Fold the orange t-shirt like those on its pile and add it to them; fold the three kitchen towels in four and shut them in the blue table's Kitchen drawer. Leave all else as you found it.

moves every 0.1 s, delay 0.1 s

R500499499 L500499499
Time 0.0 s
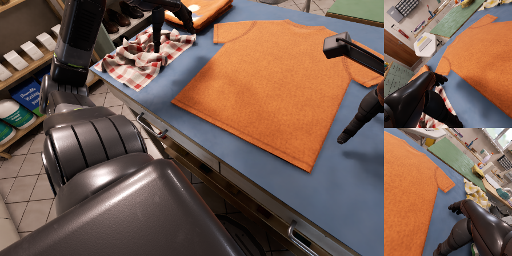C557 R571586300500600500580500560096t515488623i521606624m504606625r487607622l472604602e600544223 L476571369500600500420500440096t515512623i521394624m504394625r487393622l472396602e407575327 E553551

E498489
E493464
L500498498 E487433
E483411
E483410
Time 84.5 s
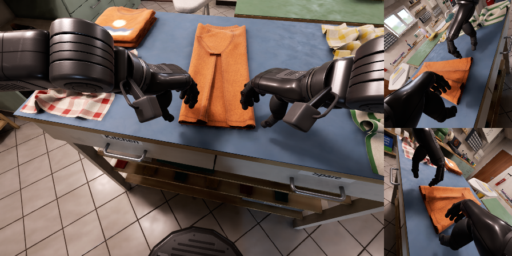C556 R532582312495599509448489585042t515518624i521575625m504576625r487576622l473577610e620528257 L491582316508599507426510434041t515481624i522425626m504425626r487424622l473422609e389538293 E509546

R498508498 L503508501
R497507499 L503507501
R497506500 L502506501
R497504499 L501503501
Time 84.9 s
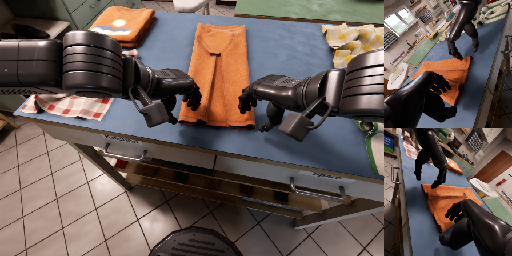C556 R531585312494599509448489585042t515518624i521575625m504576625r487576622l473577610e620529258 L492585317508599507426510434041t515481624i522425626m504425626r487424622l473422609e390540295 E509546

L500501500
hold
hold
hold
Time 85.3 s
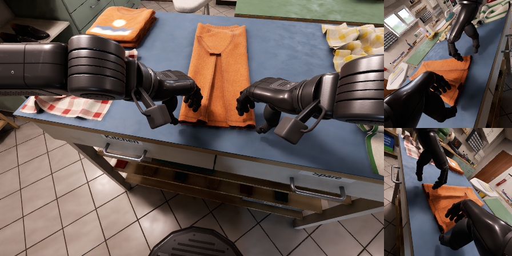C556 R531586312494599509448489584042t515518624i521575625m504576625r487576622l473577610e620530259 L492586317508599507426511434041t515481624i522425626m504425626r487424622l473422609e390540295 E509546

R500499500
R499499500e497495501 L499499499
Re498496501 L498499499
hold
hold
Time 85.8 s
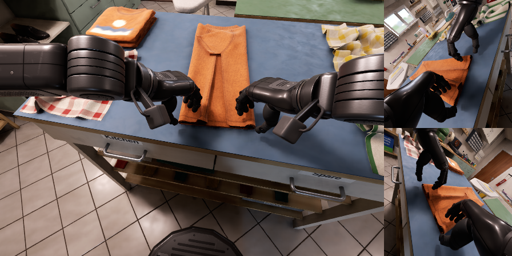C556 R530587312494599509448489584042t515518624i521575625m504576625r487576622l473577610e619529259 L492587317508599507426511434041t515481624i522425626m504425626r487424622l473422609e390540294 E509546

hold
hold
R499503500 L500504501
R499508500 L500508502
R499510501 L500510502
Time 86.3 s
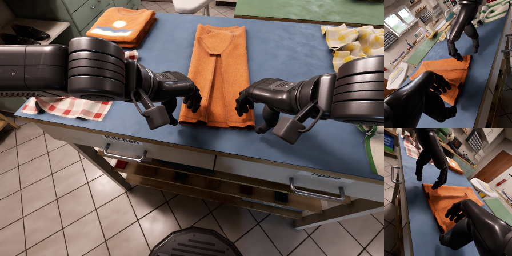C556 R530588312494599509448489585042t515518624i521575625m504576625r487576622l473577610e619530260 L492588318508599507426510434041t515481624i522425626m504425626r487424622l473422609e390541295 E509546

R499509501 L500509501
R499507500 L500507501
R499506500 L500506501
R499504500
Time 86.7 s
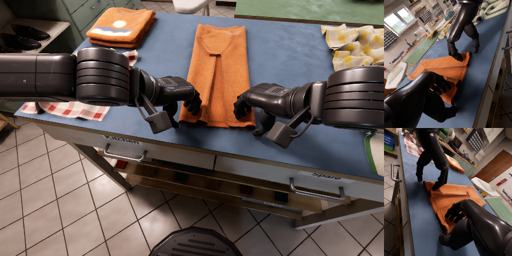C556 R530591313494599509448489585042t515518624i521575625m504576625r487576622l473577610e619532261 L492591319508599507426510434041t515481624i522425626m504425626r487424622l473422609e390543295 E509546

L500502500
hold
hold
Rt501501500
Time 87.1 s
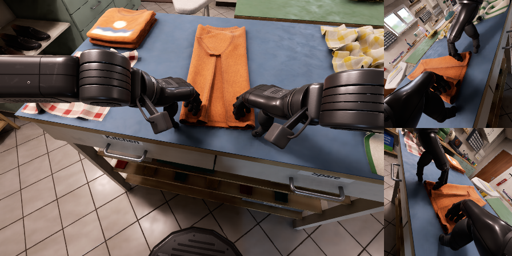C556 R530592313494599509448489585042t514518624i521575625m504576625r487576622l473577610e619532262 L492592319508599507426510434042t515482624i522425626m504425626r487424622l473422609e390543296 E509546

R500502499 Lt501500500
Rt501503500i500499500m500499500r500495500l500496500 Lt501497500i499502500m500501500r500505500l500505500
R500502500500500500500t501507499i500496499m500498499r500494500l500494500 Lt501493499i499504499m500502499r500507500l500507500
Rt502510498i500495499m500497499 L500502500t501490499i500506499m500503499
R499502501t502512498i500495499m500497499r500497500 Lt501488498i500505499m500503499
Rt501509499i500496500m500497500 Lt501491499i500504500m500503500r500502500l500502500
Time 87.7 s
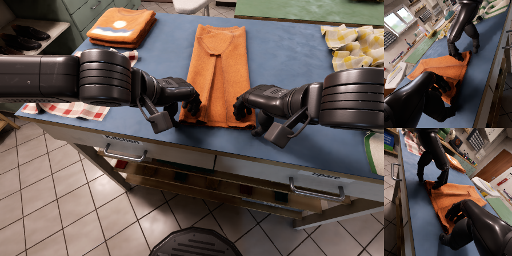C556 R530592313494599509448490585033t515525623i521571625m504573625r487570622l473572610e619532262 L492592319508599507426510434032t515476624i521430625m504427625r487430622l472429609e390544296 E509546

Rt500506500i500496500m500497500r500498500l500498500 Lt500494499i500503500m500503500r500503500l500502500
Rt500504500m500497500r500497500l500497500 L500500499t500496500i500504500m500504500r500503500l500503500
R499499499t500504500i500496500m500497500r500497500l500496500 L501500500r500504500l500503500
R499499500t500504499i500496499m500496500r500496500l500496500 Lt500496500i500504500m500504500r500504500l500503500
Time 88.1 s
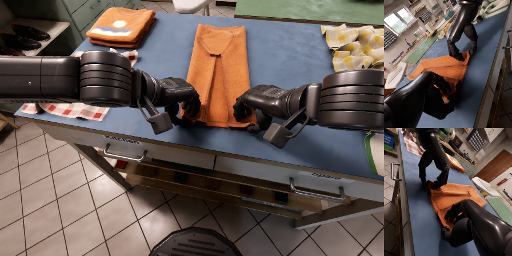C556 R530592314494599509448489584022t516532623i521568625m504570624r487567622l473569610e619532262 L492592319508599507426511434021t516468623i521433625m504430625r487433622l472432609e391544295 E509546

R499499501i499496499 L501499500t500498500l500503500
R499500501t500503500i499496500m500496500r500497500l500497500 L501499500t500497499i500504499m500504500r500503500l500503500
R499499501t500502500i500497500 L502500501t500499500r500503500l500503500
R498499501t500502500i500497500m500497500r500498500l500498500 L502500501t500497499i500504499m500503499l500503500
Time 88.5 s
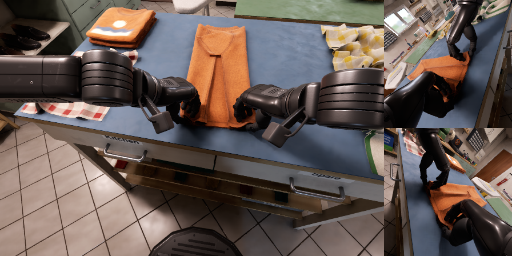C556 R529592314494599509448489584014t516536622i520563624m504566625r487564622l472565610e618532263 L493592320508599507426511434014t516465622i521437624m504434625r487437622l472435609e391544296 E509546

R499499502t500503500i500497500m500497500r500497500l500497500 L502500501m500502500r500502500
R498500502r500497500 L502499501t500497499i500503500m500502500r500502500
Rt500503500i500497500m500497500r500497500l500498500 L502499501t500497500l500501500
R498499501t500503499i500497499r500497500l500497500 L502499501i500502500m500501500l500501500
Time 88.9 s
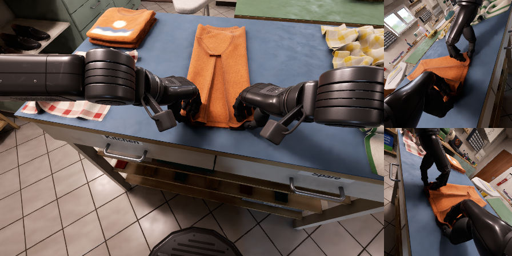C556 R529592315494599509448489584008t516539622i521560624m504563624r487560622l472562610e617532263 L493592320508599507426511434008t516462622i521441624m504437624r487440622l472438609e392544297 E509546

R499499502t500503499m500497500 Lt500498500m500501500r500501500l500502500
R499499502t500503499i500498500r500498500l500497500 L502500501t500497499i500502500m500502500r500502500l500502500
R499500502 Lm500502500l500502500
R498500501i500498500m500499500r500499500 L502499501r500502500
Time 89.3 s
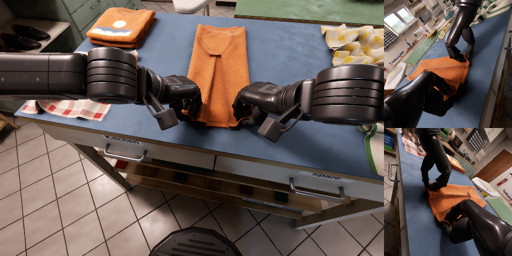C556 R528592316494599509448489585003t516541622i521558624m504560624r487558622l472559610e617532264 L494592321508599507426511434005t516461622i521442624m504439624r487442622l472440609e393544297 E509546

Rt500503500m500499500r500498500l500499500 L501499501i500502499m500501500l500501500
R499499500i500498500m500499500 Lt500497499
Rm500498500l500499500 L501500500
Rt500504499i500497500r500499500l500498500 Li500502500
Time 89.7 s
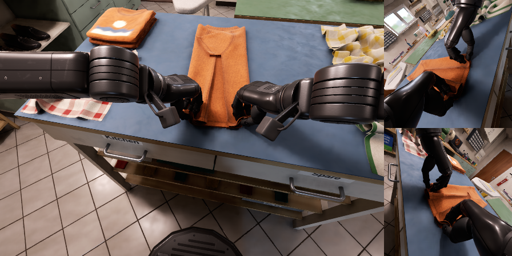C556 R528592317494599509448489585001t516541622i521557625m504559624r487556622l472558610e617532265 L495592322508599507426511434003t516460622i521443624m504440624r487444622l472441609e393544297 E509546

Ri500496499m500497500r500498500 Lt500497500
R500500500t500505499l500498500 Ll500501500
Rt500506498r500498500 Lm500501500r500501500
R499500500i500496499m500497499l501499500 Lt500496499i500503499m500502500l500502500
Ri500495499l501499500 L501500500
Rr500499500 Lr500501500
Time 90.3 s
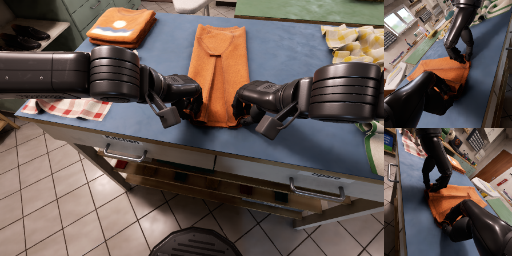C556 R527592317494599509448489584000t517541623i521556625m504557625r487553622l473555610e616532265 L495592322508599507426511434003t516460622i521443624m504441624r487445622l472443609e393544298 E509546

Lt500495499m500502500
Rt500507498r500499500l500499500 Lr500501500
Li499503499l501501500
Li499504499m500502500r500501500
Rm500497499r500499500 Lt500494498
Ri500495498 Lr500501500l500501500
Rt500508497 Li500505499
Lm500502499r500501500
Ll500501500
Lt500493498r500501500
R500499499 L500499499
R500494500 L500494499m500502500
